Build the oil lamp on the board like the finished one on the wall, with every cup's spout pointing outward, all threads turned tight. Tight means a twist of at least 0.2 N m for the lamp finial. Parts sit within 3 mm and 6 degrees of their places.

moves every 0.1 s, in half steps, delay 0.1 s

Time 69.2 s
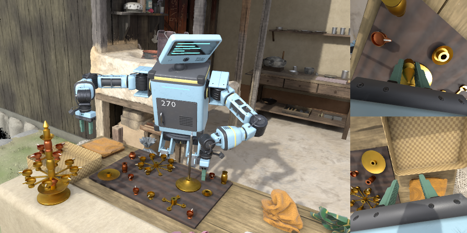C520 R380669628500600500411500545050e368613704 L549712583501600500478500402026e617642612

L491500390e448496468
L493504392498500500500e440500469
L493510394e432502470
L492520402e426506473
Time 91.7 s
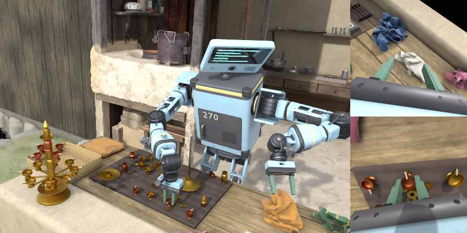C520 R501713531499600500409499542029e482639603 L616666490500568426400500500068e689611545

hold
hold
R500502500
R500506500502500498500
R500510502
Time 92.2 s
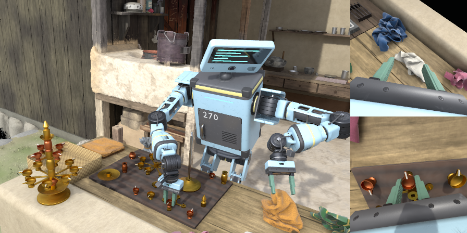C520 R501714531499600500409499542029e483639603 L616666490500568426400500500068e689611545

R500512502
R498512500
R500512500
R500508500
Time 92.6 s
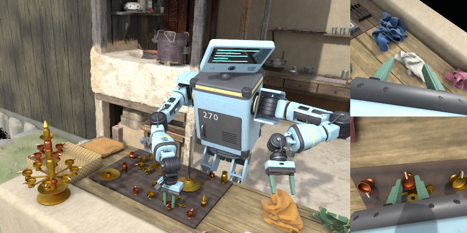C520 R501716531500600500409500542029e484640603 L616666490500568426400500500068e689611545

hold
hold
R500500500500500500513
hold
hold
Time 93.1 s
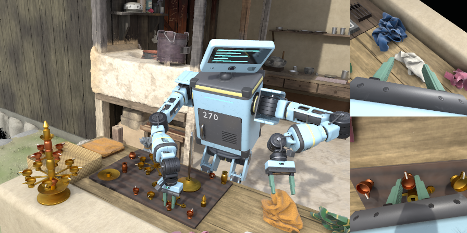C520 R501717531500600500409500542035e484641603 L616666490500568426400500500068e689611545

hold
hold
R500492500
R500480500e488484499
R494454503e474470501
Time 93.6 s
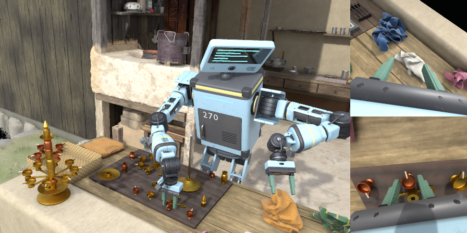C520 R501716531500600500409500542042e484641603 L616666490500568426400500500068e689611545

R489434509
R469440526500498500500
R447466545500496500511
R429490559500496500500
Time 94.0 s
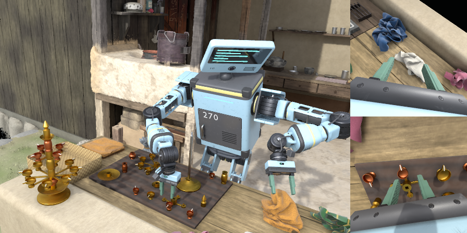C520 R496704536499600500409500541042e475634606 L616666490500568426400500500068e689611546

R421504564500496500500
R430524557e445502557
R445538545500498500500
R465536530
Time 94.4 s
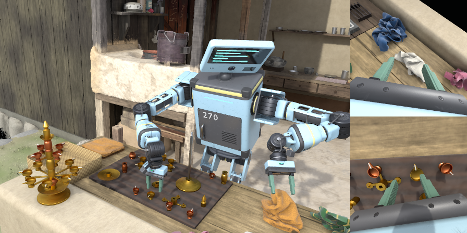C520 R481707549499600500408500539053e461634619 L616666490500568426400500500068e689611546

R486524514
R496510502
hold
hold
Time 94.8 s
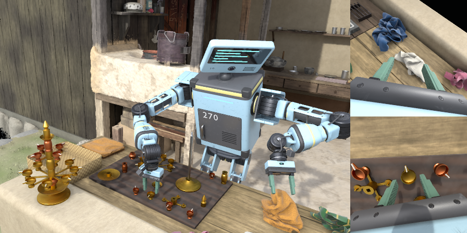C520 R478711552499600500408500538053e458636623 L616666490500568426400500500068e689611546

R500508500
R500516500
R500528500
R500534500
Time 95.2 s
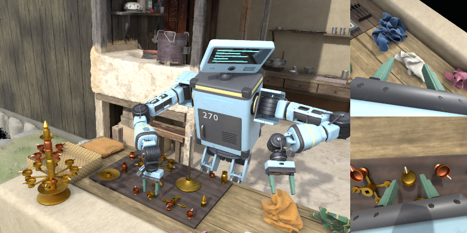C520 R478714551499600500408500539053e459637623 L616666490500568426400500500068e689611546

R500526500
R500514500
hold
R500502500
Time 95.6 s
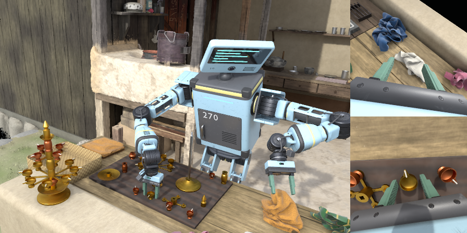C520 R478719552499600500408500538053e460640622 L616666490500568426400500500068e689611546

R500500498500500500460
R500500500500500500460
R500500500500500500460
R500500500500500500490
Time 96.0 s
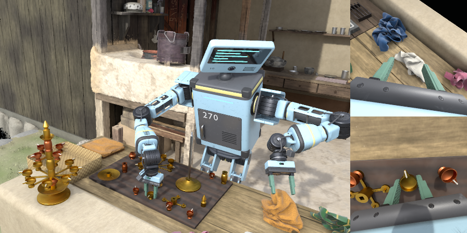C520 R478719551499600500408500538037e460640622 L616666490500568426400500500068e689611546

R500498500500500500490
R500494502500498500490
R501486508
R503476526500490500500
R506470548500482500500
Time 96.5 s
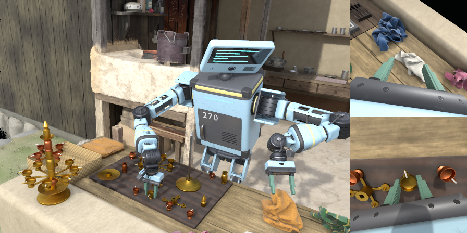C520 R478717552499600500407499538037e460639623 L616666490500568426400500500068e689611545

R511474569500474500500
R514478585502468500500e459478557
R513482591502466500500e461478561
R513486591502466500500e465482563
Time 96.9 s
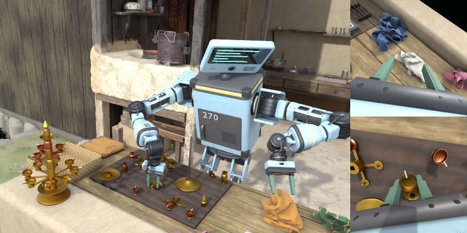C520 R481712566499600500402499520037e451635634 L616666490500568426400500500068e689611546

R515494593502466500500
R513498591500466500500
R513504593502466498500
R513510591502466498500
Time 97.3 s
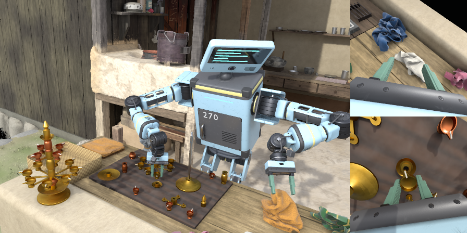C520 R484710586499600499400499493037e445632648 L616667490500568426400500500068e689611545

R514512579500470500500
R512514567500476500500
R507512541500484500500
R502510520
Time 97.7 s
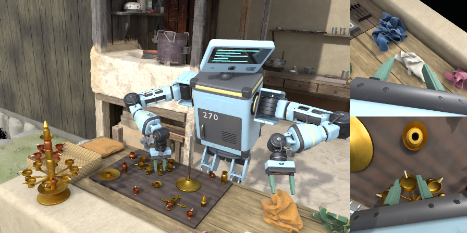C520 R487712604499600499404499471037e442632661 L616666490500568426400500500068e689611546

R501506506502498500500
hold
hold
hold
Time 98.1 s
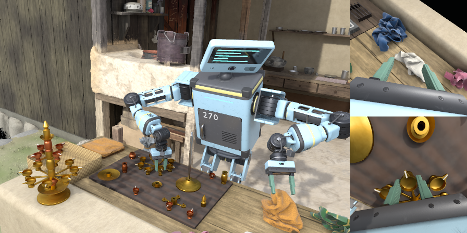C520 R488714607500600500405500468037e442632662 L616666490500568426400500500068e689611545

R500502498
R500506498498502500500
R500510498
R500512500
R500512500
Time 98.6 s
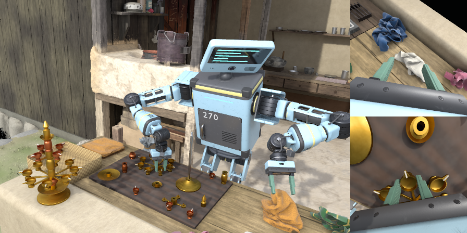C520 R488715607499600499405499468037e442633662 L616666490500568426400500500068e689611545

R500512500
R500508500
hold
hold
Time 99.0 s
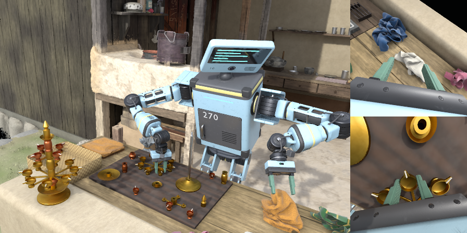C520 R488717607500600499405499468037e442634662 L616666490500568426400500500068e689611545

R500500500500500500513
hold
hold
hold
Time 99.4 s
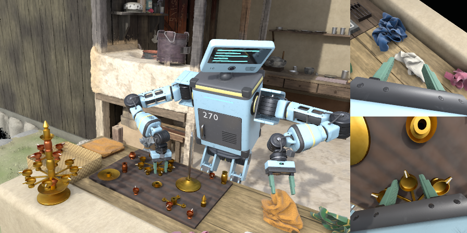C520 R488717607500600499405499468050e442634662 L616666490500568426400500500068e689611545

L500500500500500500478
R498494500 L494504501502502500500
R498484500 L482508504504504500500
R491466505500508500500 L459518511512506501500
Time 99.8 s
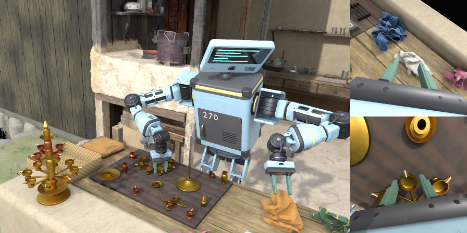C520 R487716607499600499405499468050e442634662 L615667490500569427400501501046e688611545

R479450511500516500500 L434530518518510500500
R466448516500524500500 L416538524524514499500
R454452522502530500500 L409544527528516499500e418480442
R451454524502534500500 L405544528528516499500e413484444
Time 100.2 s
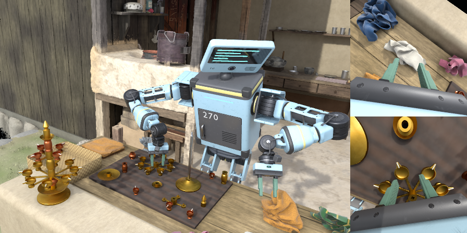C520 R482706610499600499402499482050e441629668 L600674495494579439400500509046e678609536

R449456524500538500500 L405542528526516497500
R449456524500538500500 L407542530528516495500
R449456526500536500500 L407542528528516495500
R449456526500536500500 L407542528528516495500
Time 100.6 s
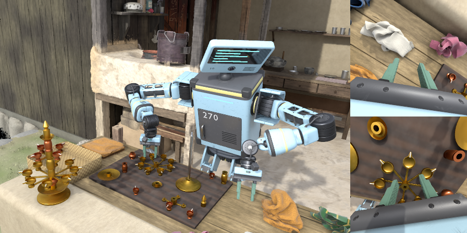C520 R471696615499600500401499510050e440622681 L579684501491590457402501521046e658607525

R449456524500536500500 L409542529526516495500e403508478
R447456525500536500500 L409542529525516493500
R447456525500538500500 L409540527525516493500
R449458526502538500500 L411542527527516493500
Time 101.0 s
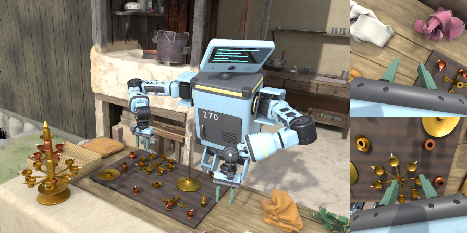C520 R459686621499600499407500538050e442617693 L558693508493597477406501533046e636609520

R449456524500536500500 L411540527525516491500
R449456524500536500500 L411540527521514491500
R449458526500536500500 L410540525517510492500
R453460524500534500500 L422542522511506495500e408536525
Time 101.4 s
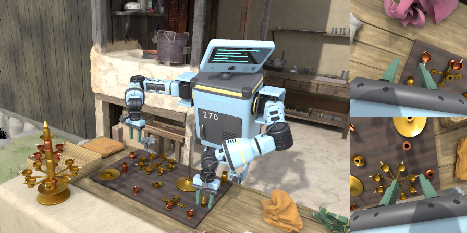C520 R448676627500600499422500562050e445613703 L538702514498600495410500543046e613617522

R456464521502530500500 L437542516506504499500
R471474514500520500500 L465532506
R485486506500510500500 L486518500
R494494503 L498510498
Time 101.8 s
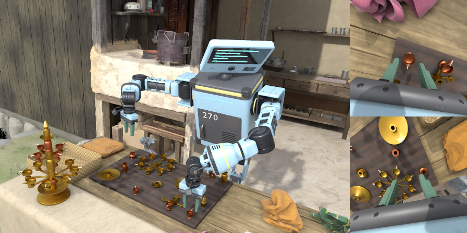C520 R440670631500600499435500576050e447612708 L527710517500600500411500546046e597625527

R498498500500502502500
hold
R500502500500500500500
L500500500
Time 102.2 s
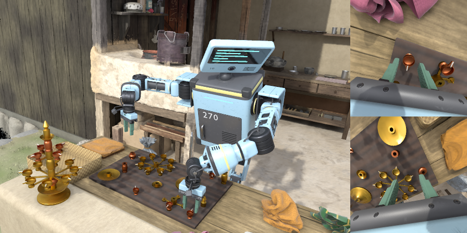C520 R440669631499600500436500577050e447612708 L527711517499600500411500546046e597626527

L500506500
L500514500498498498500
L500524500498496498500
L498532500
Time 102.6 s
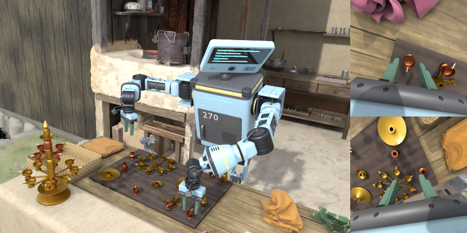C520 R440669631499600500436500577050e447612708 L527713517500600499411501545046e596626528

L500528498500498500500
L500516500
hold
hold
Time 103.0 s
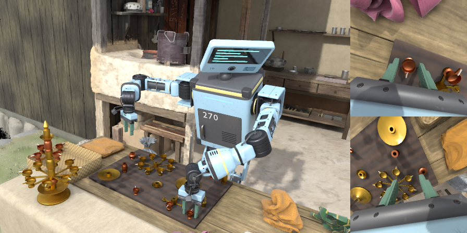C520 R440669631499600500436500577050e447612708 L527718517500600499410501544046e595630529

L500500500500500500460
L500500498500500500460
L500500500500500500460
L500500500500500500470
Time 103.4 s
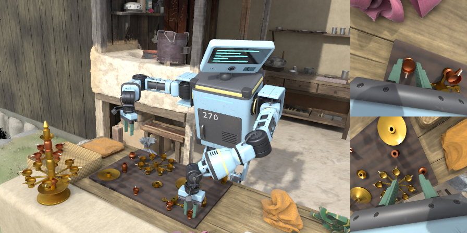C520 R440669631499600500436500577050e447612708 L527718516500600499410501544030e595630529

L500498500
L498492502
L497484506
L493466521e498474496
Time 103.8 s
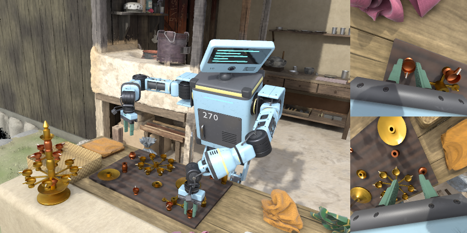C520 R440669631499600500436500577050e447612708 L526717517500600499410501544030e595630529

L485450542e493462495
L474452566
L470470586502498498500
L463486595
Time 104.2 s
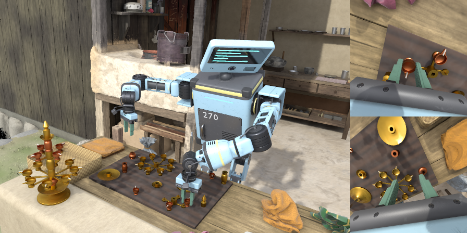C520 R440670631499600500436500577050e447612708 L522708528500600499410501543030e594623528

L464502597500498500500
L467520589e455510526
L473530572e459514527
L484526546
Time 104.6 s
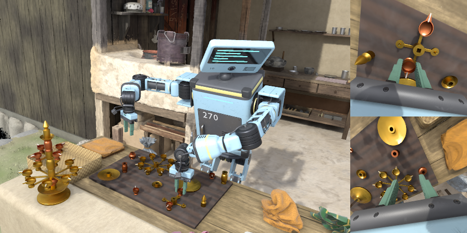C520 R440670631499600500436500577050e447612708 L515710548500600499409501542030e585624533

L491516521
hold
L500502502
L500500500
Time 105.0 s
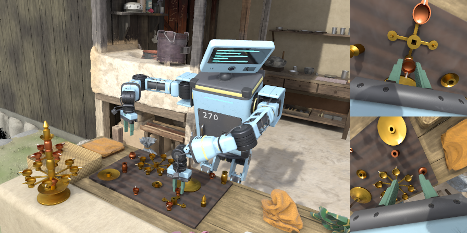C520 R440669631499600500436500577050e447612708 L513713553500600499409501542030e581627536

L500500500500498500500
hold
hold
hold
L500504500
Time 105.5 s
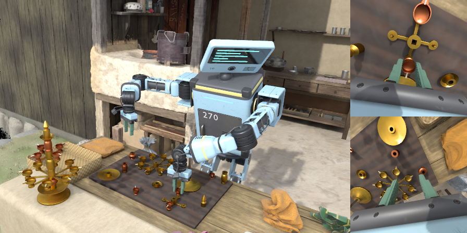C520 R440669631499600500436500577050e447612708 L513713553500600499409501541030e581627536

L500508500500502502500
L500508500
L500508500
L500508500
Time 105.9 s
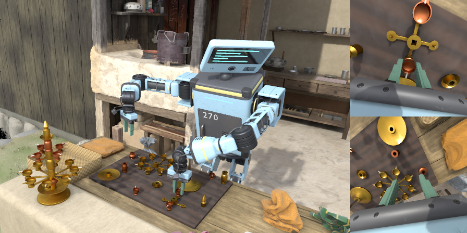C520 R440669631499600500436500577050e447612708 L513714553499600499409500542030e581627536

L500508500
L500508500
L500508500
L500506500
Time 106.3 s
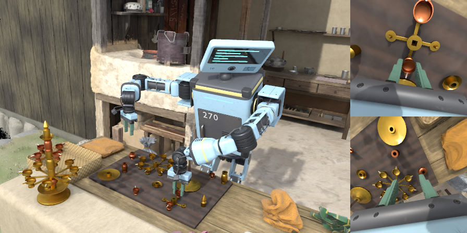C520 R440669631499600500436500577050e447612708 L513716553500600499409500542030e581629537

hold
hold
L500500500502500500513
hold
hold
